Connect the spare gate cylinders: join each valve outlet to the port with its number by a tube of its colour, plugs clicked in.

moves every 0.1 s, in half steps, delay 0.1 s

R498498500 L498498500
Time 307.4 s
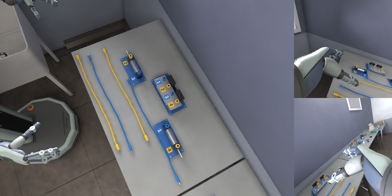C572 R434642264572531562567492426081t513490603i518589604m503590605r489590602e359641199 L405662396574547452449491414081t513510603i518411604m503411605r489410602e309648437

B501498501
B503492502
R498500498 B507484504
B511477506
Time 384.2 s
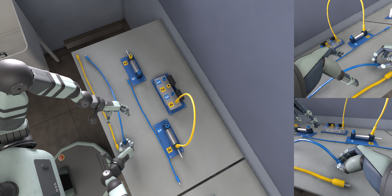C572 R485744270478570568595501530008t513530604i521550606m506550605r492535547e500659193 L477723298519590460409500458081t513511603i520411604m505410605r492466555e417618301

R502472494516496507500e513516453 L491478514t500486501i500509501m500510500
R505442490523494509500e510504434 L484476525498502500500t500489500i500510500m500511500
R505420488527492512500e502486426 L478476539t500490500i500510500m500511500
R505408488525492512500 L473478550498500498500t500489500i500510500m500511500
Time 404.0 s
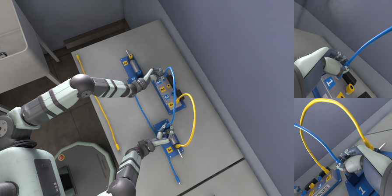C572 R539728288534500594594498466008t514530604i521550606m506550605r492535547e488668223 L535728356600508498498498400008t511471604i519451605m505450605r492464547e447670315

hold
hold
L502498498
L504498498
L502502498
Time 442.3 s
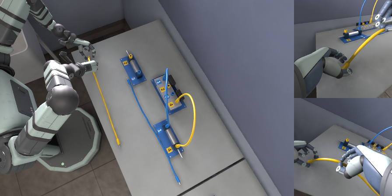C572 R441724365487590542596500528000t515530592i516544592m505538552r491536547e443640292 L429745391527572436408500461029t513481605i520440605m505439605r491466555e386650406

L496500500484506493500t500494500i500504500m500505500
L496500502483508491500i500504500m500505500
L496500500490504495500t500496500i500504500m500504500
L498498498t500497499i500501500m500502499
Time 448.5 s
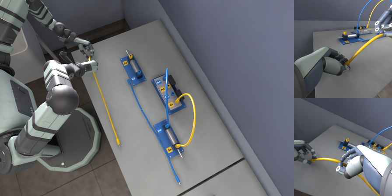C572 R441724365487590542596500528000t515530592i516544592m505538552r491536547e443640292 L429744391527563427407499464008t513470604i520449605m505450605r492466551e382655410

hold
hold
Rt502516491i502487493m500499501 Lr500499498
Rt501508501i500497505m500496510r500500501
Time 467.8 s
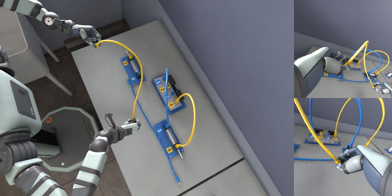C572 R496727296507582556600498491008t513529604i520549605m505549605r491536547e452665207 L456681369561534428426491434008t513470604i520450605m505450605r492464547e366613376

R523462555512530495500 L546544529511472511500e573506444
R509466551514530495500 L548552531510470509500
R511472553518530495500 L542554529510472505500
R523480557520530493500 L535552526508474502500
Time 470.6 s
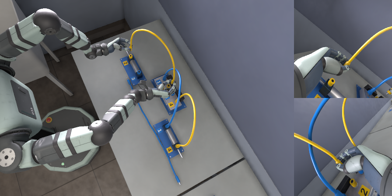C572 R543717341563503578578499437008t513529604i520549605m505549605r491536547e466675272 L488717390594504466466500406008t513470604i520450605m505450605r492464547e414650371

hold
hold
hold
R490516505502500498500 L498520496502502494500
R483536511506500496500 L500540494505502488500
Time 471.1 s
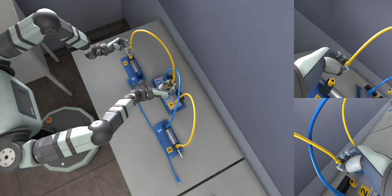C572 R544717341563503578578499437008t513529604i520549605m505549605r491536547e466675272 L488717390594504466466500406008t513470604i520450605m505450605r492464547e414650371

R487544509 L500548496
R494536502 L498538500
R496518498 L496520500
R496504498 L496504498
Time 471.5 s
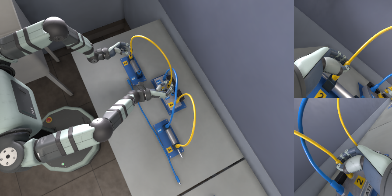C572 R542725343563501578578500437008t513529604i520549605m505549605r491536547e465681276 L489726389594500465465503406008t513470604i520450605m505450605r492464547e418660371

hold
hold
hold
R498500498 L496500500
R498502496 L492502500
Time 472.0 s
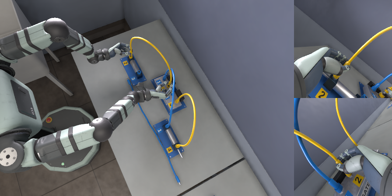C572 R542726343563500578578500437008t513529604i520549605m505549605r491536547e465682276 L488727389594500465465503406008t513470604i520450605m505450605r492464547e418661371

R498506496 L492504500
R498508498 L496508500
R498510500 L498512500
R498512498 L498512500
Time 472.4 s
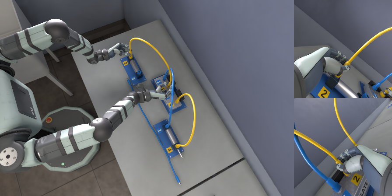C572 R542728342563500578578500437008t513529604i520549605m505549605r491536547e464683276 L488728389594500465465503406008t514470604i520450605m505450605r492464547e418662370

L498510498
Ri498489496m500491495
R498504500
hold
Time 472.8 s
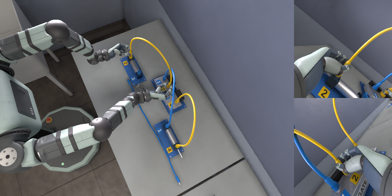C572 R542729342563500578578499437008t514529604i521549605m506549605r491536547e464685277 L488729389594499465465504406008t515470604i520449605m506450605r492464547e419663371

hold
L496496500
L498488500
L498488500
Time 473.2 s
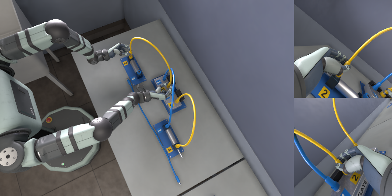C572 R542729342563500578578500437008t515529604i521549605m506549605r491536547e464685277 L487728390594500465465504406008t514470604i520449605m506450605r492464547e419663371

hold
hold
L500498498
hold
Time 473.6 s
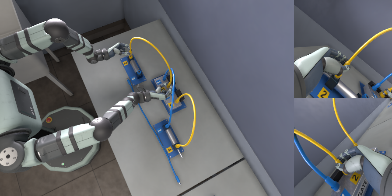C572 R542729342563500578578499437008t515529604i521549605m506549605r491536547e464685277 L487727390594500465465503406008t514470604i520449605m505450605r492464547e418661371

hold
L496498498
L494500498t500481492i498512495m500507497
Rt499518493i497490496 L494502498
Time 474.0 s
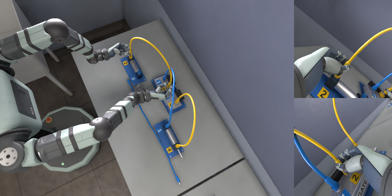C572 R542729342563500578578499437008t515529604i521549605m506549605r491536547e464684277 L487727389594500465465503406008t514470604i520449605m505450605r492464547e418661371

L496506500
L498510500
L500514500
hold
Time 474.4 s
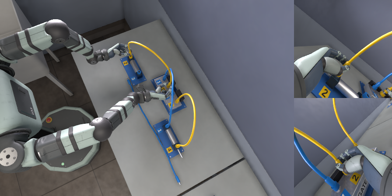C572 R542729342563500578578499437008t514529604i520549605m506549605r491536547e464684277 L487728389594499465465504406008t513470604i520450605m506449605r492464547e419662370

hold
hold
hold
hold
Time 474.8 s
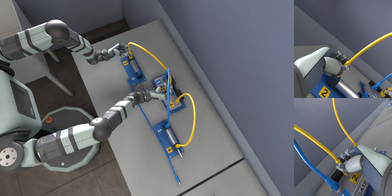C572 R542729342563500578578499437008t514529604i520549605m506549605r491536547e464685277 L487729389594499465465504406008t514470604i520450605m507449605r492464547e419663371

hold
hold
hold
L498498498
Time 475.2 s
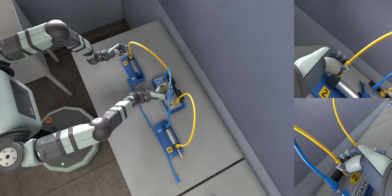C572 R542729342563500578578499437008t514529604i520549605m506549605r491536547e464685277 L487729389594499465465504406008t514470604i520450605m507449605r492464547e419663371

L498488498
L500488500t502481493m498509496
hold
Rt498518493m498492496
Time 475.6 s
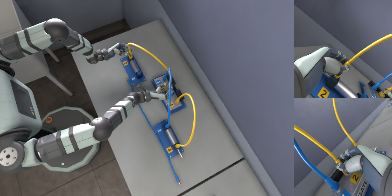C572 R542729342563500578578499437008t514529604i520549605m506549605r491536547e464685277 L487727389594500465465503406008t512470604i520450605m506449605r492464547e418661371

hold
hold
L502498498t504481492i498510496m500510496
L504500496
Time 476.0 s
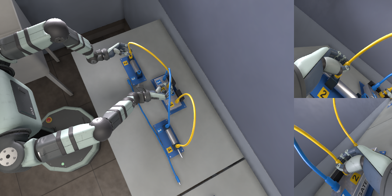C572 R542729342563500578578499437008t513529604i519549605m504549605r491536547e464684277 L487727389594500465465503406008t512470604i520450605m505449605r492464547e418661371

L504502498
L500506500
L498510500
L498512500
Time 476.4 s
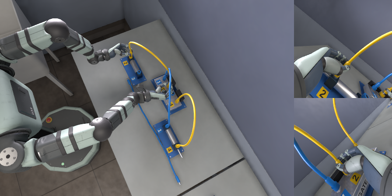C572 R542729342563500578578499437008t513529604i519549605m504549605r491536547e464684277 L488728389594500465465503406008t513470604i519450605m506449605r492464547e418662371

L498510500
hold
hold
hold
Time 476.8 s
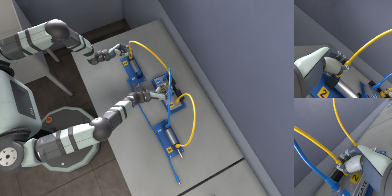C572 R542729342563500578578499437008t513529604i519549605m504549605r491536547e464685277 L488729389594499465465504406008t515470604i520449605m507449605r492464547e419663371

L498496498
L496488498
L498488500
L498494500
hold
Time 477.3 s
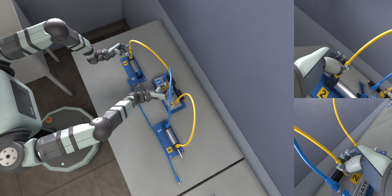C572 R542729342563500578578500437008t513529604i519549605m504549605r491536547e464684277 L488727389594500465465503406008t514470604i519449605m506450605r492464547e418662371

hold
L496498496
Rt498518493 L494498494
L496502496
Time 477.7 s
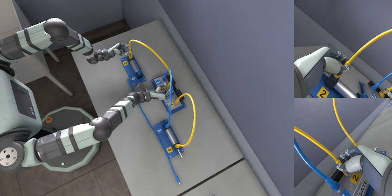C572 R542729342563500578578499437008t513529604i519549605m504549605r491536547e464684277 L488727389594500465465503406008t514470604i519449605m506450605r492464547e418661371

L498508498
L500512500
L500514500
L498512500
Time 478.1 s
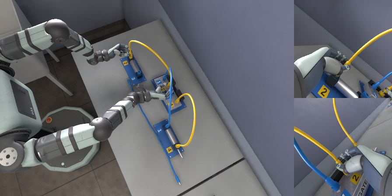C572 R542729342563500578578500437008t513529604i519549605m504549605r491536547e464684277 L488729389594499465465504406008t515470604i520449605m506450605r492464547e418663371

hold
L498508498t499482493
L498508498500500502500
L498506498
L498498498
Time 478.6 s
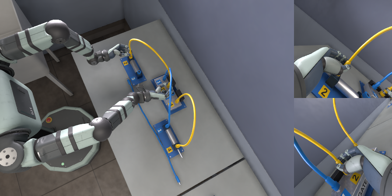C572 R542729342563500578578500437008t513529604i519549605m504549605r491536547e464685277 L487729389594499465465504406008t516470604i520449605m507450605r492464547e419664371

L498488500
L500488500
hold
Li499510497
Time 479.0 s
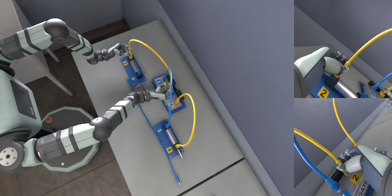C572 R542729343563500578578500437008t513529604i519549605m504549605r491536547e464685277 L487728389594500465465504406008t514470604i519450605m506450605r492464547e418662371

R498504498
hold
L498498504
L497500510
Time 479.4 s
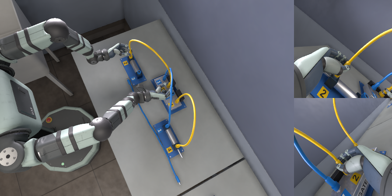C572 R542729342563500578578500437008t513529604i519549605m504549605r491536547e464684277 L487727389594500465465504406008t514470604i520450605m506450605r492464547e418661371

L498502506
L500506500
L500512500
Rt497518493 L498514500
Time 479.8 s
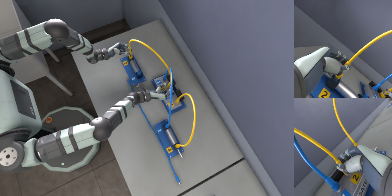C572 R542729343563500578578500437008t513529604i519549605m504549605r491536547e464684277 L487728390594500465465504406008t514470604i520450605m506450605r492464547e418662371

L498510500
hold
hold
hold
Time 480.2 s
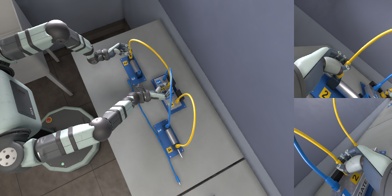C572 R541729342563500578578500437008t512529604i519549605m504549605r491536547e464685277 L487729390594499465465504406008t515470604i520450605m507450605r492464547e419664371

hold
L498498500
L498488500
L498488498
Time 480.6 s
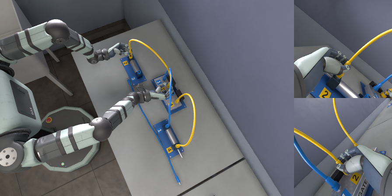C572 R542729343563500578578500437008t512529604i519549605m504549605r491536547e464685277 L487728390594499465465504406008t514470604i520450605m506450605r492464547e419663371

hold
hold
hold
hold
L496498498
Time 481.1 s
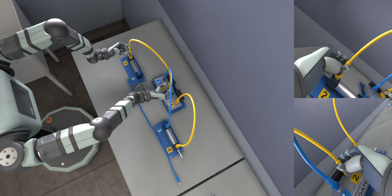C572 R542729343563500578578500437008t512529604i519549605m504549605r491536547e464684277 L487727390594500465465504406008t514470604i520450605m506450605r492464547e418662371

L494500494
L496502496
L498506498
L498512500
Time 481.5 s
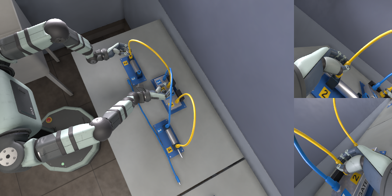C572 R542729343563500578578500437008t512529604i519549605m504549605r491536547e464684277 L487728390594500465465504406008t514470604i520450605m506450605r492464547e418662370

L498514500
L498510498
hold
hold
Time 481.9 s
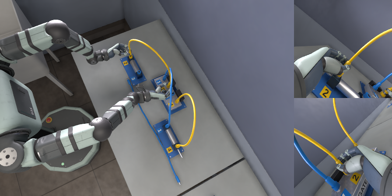C572 R542729342563500578578500437008t512529604i519549605m504549605r491536547e464685277 L487729390594499465465504406008t515470604i520450605m507450605r492464547e419663371

hold
hold
L498498500
L498488500
L500488498
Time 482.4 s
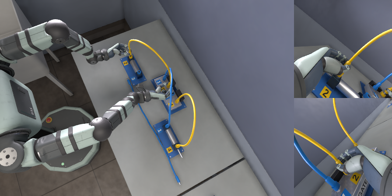C572 R542729343563500578578500437008t512529604i519549605m504549605r491536547e464685277 L487728390594499465465504406008t514470604i520450605m506450605r492464547e419663371

hold
hold
L498498500
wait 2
L504498496
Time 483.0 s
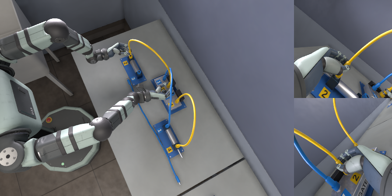C572 R542729343563500578578500437008t512529604i519549605m504549605r491536547e464684277 L487727390594500465465504406008t514470604i520450605m506450605r492464547e418661370

L508500492
L506502494
L500508498
L498512500
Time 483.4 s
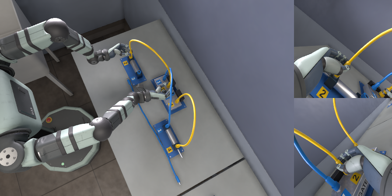C572 R542729343563500578578500437008t512529604i519549605m504549605r491536547e464684277 L488728389594500465465504406008t514470604i520450605m506450605r492464547e418662371

L498514500
hold
Lm498510495
L500504498
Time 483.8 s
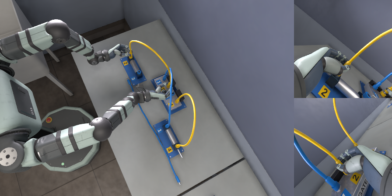C572 R542729343563500578578500437008t512529604i519549605m504549605r491536547e464684277 L488729389594499465465504406008t514470604i520450605m506450605r492464547e419664371

hold
hold
hold
R498510500t499520492i499489496m500491496 L498510498t500479491i498511496m500511494
R498518502t500521491i498488495m500490495 L498516498t501478491m499512494
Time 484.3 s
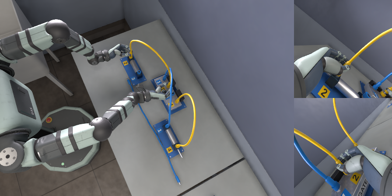C572 R542729343563500578578500437008t512529604i519549605m504549605r491536547e464685277 L488729389594499465465504406008t514470604i520450605m505450605r492464547e419664371

R498520500t499522490 L498520500t501477490m499512494
R498520500 L498522500i497512495
hold
Lt498478490
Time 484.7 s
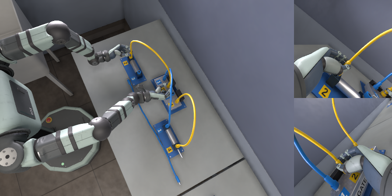C572 R542730343563499578578499437007t513529604i519549605m505549605r491536547e464687278 L488731389594498465465505406007t516469604i521449605m505450605r492464547e419666372

hold
hold
hold
R498508500t499511497i499494498m500495498 L500506498t498489496i499507498m500506497
R498500500t499500500i500499500m500499500 L500498500t500501500i500501500m500501500
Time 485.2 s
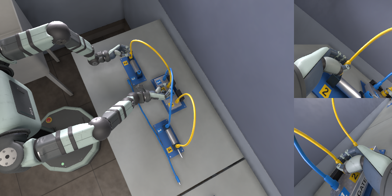C572 R542730343563499577577499437007t513529604i519549605m505549605r491536547e463687278 L488731389594498465465505406007t516469604i520449605m506450605r492464547e419666372

R498496500492496504500t500499500i500501500m500501500 L500496500504502508500i500499500m500499500
R500492500486490505500 L498492500507506512500e503480476
R500486498480486505500t500500499i500501500m500501500 L498486498511508519500t500499500i500499500m500499500e504470464
R500480498474482504500t500500499i500501500m500501500 L500480498515510523500t500500499i500498500m500498500e502466458
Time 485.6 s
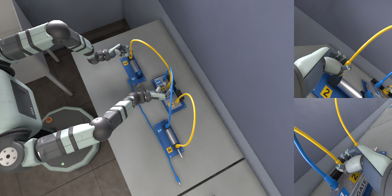C572 R542730343560505580580498440011t513527604i519551606m505551605r491536547e464683276 L488731390593504463463505407011t516472605i520448606m506448605r492464547e419663369

R500476500472480506500t500496500i500505500m500505500 L500478500517510523500t500504500i500495500m500495500e500468462
R500478500469480508500t500493500i500507500m500507500r500499504 L500478500517512525500t498509500i500494500m500492500r500501504e498470470
R502480500469480508500t500494501r500498505 L500480502517512525500t498507500i500496500m500495500r500502505e495472478
R502482502470480506500r500498507 L500480502517512525500t498504500r500502506e493472486
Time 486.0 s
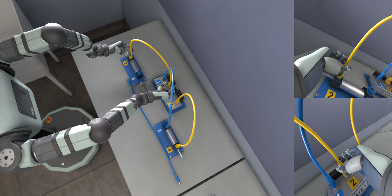C572 R542727343548525584587491452018t513524604i519555606m505555605r491535547e465672274 L488727389587525458455508411019t515475604i520443606m506444605r492464547e419656361

R502484502470480506500 L500484500517510525500r500501505e488470493
R500486502472480506500i501500500r500500503 L500486500517510525500t499500500e488472501
R500490502472480506500r500500502 L500490500517512525500r500500502e488474505
R500492504470480506500 L502492500517512525500e488476507
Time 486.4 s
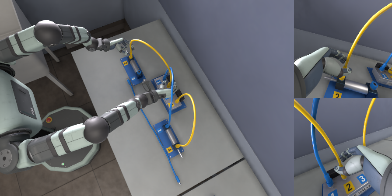C572 R542724343534546582594487468025t513520605i519558606m505558605r492534554e464663273 L489725389577546456446510416025t513479604i520442606m506441605r492466554e417649358

R500496504469480508500 L502496500517512525500r500500501e488480507
R502496504469480508500 L502496500517512525500e488480507
R502494502472480506500 L502496500517510525500e488480505
R502494504472480506500 L502496500517510525500e490484505
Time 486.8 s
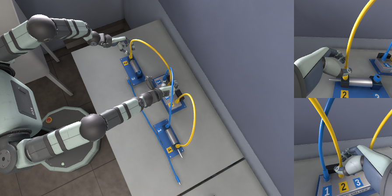C572 R542724343519565573598488485025t513520605i520558606m505558605r492533555e462659275 L489724390562565457437509423025t513479604i520442606m506441605r492466555e414643359

R502498504470480506500 L502494498517512525500e492486504
R500498504470480506500 L502494498517512525500e492488504
R498498504470480506500 L502496498517512525500e494492504
R500498502472482506500 L502496498517510525500e496496504
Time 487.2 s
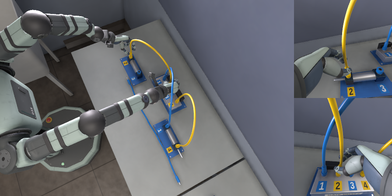C572 R543724344505581559600492502025t513520605i520558606m505558605r492533555e461659278 L489724390545580461429506429025t513479604i520442606m506441605r492466555e411639360

R500496502474482506500 L502496500515510523500e498498506
R498498500476484507500 L500498498513508519500e500500508
R496498502486490503500 L500498498507506510500
L498498500502502504500
